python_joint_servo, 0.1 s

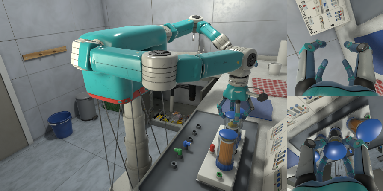R joints 85 25 -73 71 87 -87 -137, 515 -51 197, 1 1 -100, -94 -33 -1, 50, tips 0 -32 123, 31 0 123, 0 32 123, -33 0 123. L joints 53 93 -64 125 -134 26 -89, 502 336 263, 75 -33 -57, -66 -39 -64, 62, tips 0 37 123, 38 0 123, 0 -38 123, -38 0 123. Torso joints 526. Base. Camera 603 -714 566, -54 74 -40, 82 56 -7
right.servo_j([1.478, 0.429, -1.279, 1.239, 1.524, -1.520, -2.388])
right.gripper.move(0.050)
right.move_thumb(0.000, -0.032, 0.123)
right.move_index(0.031, 0.000, 0.123)
right.move_middle(0.000, 0.032, 0.123)
right.move_ring(-0.033, 0.000, 0.123)
left.servo_j([0.917, 1.631, -1.124, 2.178, -2.337, 0.461, -1.559])
left.gripper.move(0.062)
left.move_thumb(0.000, 0.037, 0.123)
left.move_index(0.038, 0.000, 0.123)
left.move_middle(0.000, -0.038, 0.123)
left.move_ring(-0.038, 0.000, 0.123)
torso.move(0.526)
base.move(0.000, 0.000, 0.000)

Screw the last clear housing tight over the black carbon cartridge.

right.servo_j([1.473, 0.430, -1.280, 1.240, 1.519, -1.515, -2.387])
right.gripper.move(0.036)
right.move_thumb(0.000, -0.018, 0.118)
right.move_index(0.013, 0.000, 0.116)
right.move_middle(-0.001, 0.011, 0.116)
right.move_ring(-0.011, 0.000, 0.116)
left.move_thumb(0.000, 0.038, 0.123)
left.move_middle(0.000, -0.037, 0.123)
